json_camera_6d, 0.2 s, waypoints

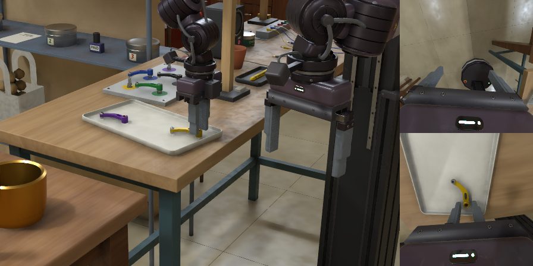R -2 -14 1493, -1 93 38, 58 -30 76, 26. L 153 32 977, -2 93 38, -71 -28 65, 110. Base. Camera 578, 2 -93 -38
{"right": {"position": [-0.002, -0.014, 1.493], "rotation": [-0.816, -0.229, 0.530, 0.577, -0.300, 0.760], "gripper": 0.026}, "left": {"position": [0.153, 0.032, 0.977], "rotation": [-0.703, 0.259, -0.662, -0.711, -0.276, 0.647], "gripper": 0.110}, "base": [0.000, 0.000, 0.000]}

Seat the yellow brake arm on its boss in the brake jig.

{"right": {"position": [-0.003, -0.008, 1.496], "rotation": [-0.816, -0.230, 0.530, 0.578, -0.299, 0.759], "gripper": 0.026}, "left": {"position": [0.153, 0.032, 0.977], "rotation": [-0.703, 0.258, -0.663, -0.711, -0.277, 0.647], "gripper": 0.110}, "base": [0.000, 0.000, 0.000]}
